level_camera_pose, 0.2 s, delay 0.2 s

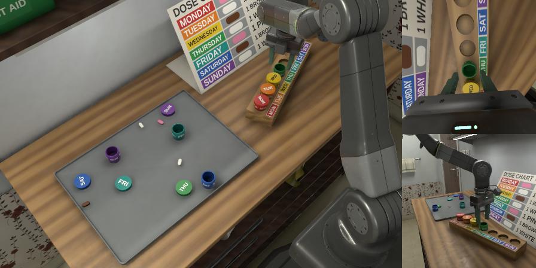R 247 925 949, 0 100 0, 89 0 -46, 51. Base. Camera 1856, -1 81 58, 100 2 0
R562731487500600500589500454051 B500500500

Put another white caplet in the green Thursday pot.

R549727474500600500591500459051
